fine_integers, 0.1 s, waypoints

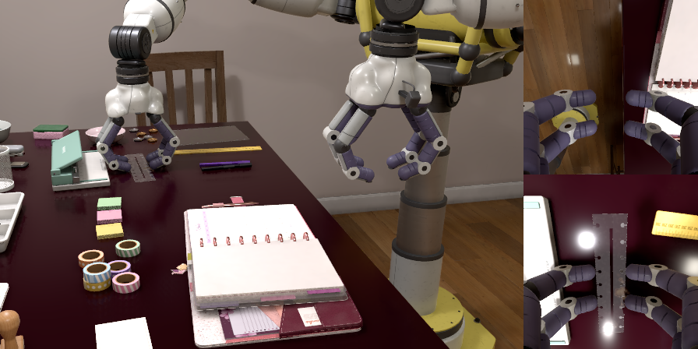R 841 -360 748, 0 0 -100, -93 37 1, 48, tips 29 -37 211, 29 37 210, -29 37 210, -29 -36 210. L 699 340 890, -3 -4 -100, 86 -51 0, 48, tips 29 36 211, 29 -37 210, -29 -37 210, -29 37 210. Camera 1570 992 1267, -62 -71 -34, -76 65 1
84059,-36002,74773,17665,-25951,-72,4816,2943,-3683,21054,2948,3694,21042,-2948,3696,21043,-2948,-3644,21018,69941,34026,88964,27114,15384,-706,4759,2948,3644,21082,2948,-3675,21038,-2948,-3675,21038,-2948,3661,21020

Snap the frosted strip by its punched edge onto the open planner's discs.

84054,-35986,74200,17538,-26049,-153,3851,2943,-3187,21060,2948,3194,21051,-2948,3195,21052,-2948,-3149,21025,69913,33990,88866,27147,15339,-689,4783,2948,3646,21072,2948,-3666,21067,-2948,-3666,21067,-2948,3650,21049
